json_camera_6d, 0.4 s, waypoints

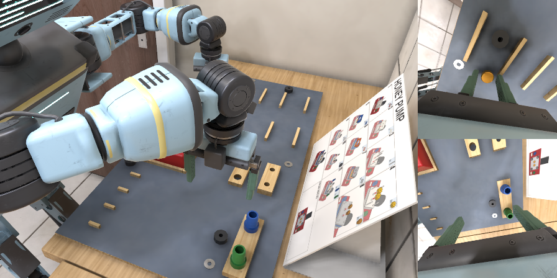R 21 85 651, -2 78 62, 93 24 -28, 110. L 6 -176 1176, -1 78 62, 99 8 -9, 40. Base. Camera 626, 1 -78 -62
{"right": {"position": [0.021, 0.085, 0.651], "rotation": [0.365, -0.573, 0.734, 0.931, 0.239, -0.276], "gripper": 0.110}, "left": {"position": [0.006, -0.176, 1.176], "rotation": [0.119, -0.618, 0.777, 0.993, 0.081, -0.088], "gripper": 0.040}, "base": [0.000, 0.000, 0.000]}

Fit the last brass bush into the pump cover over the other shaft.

{"right": {"position": [0.021, 0.085, 0.651], "rotation": [0.365, -0.573, 0.734, 0.931, 0.240, -0.276], "gripper": 0.110}, "left": {"position": [0.006, -0.175, 1.177], "rotation": [0.119, -0.618, 0.777, 0.993, 0.087, -0.083], "gripper": 0.019}, "base": [0.000, 0.000, 0.000]}
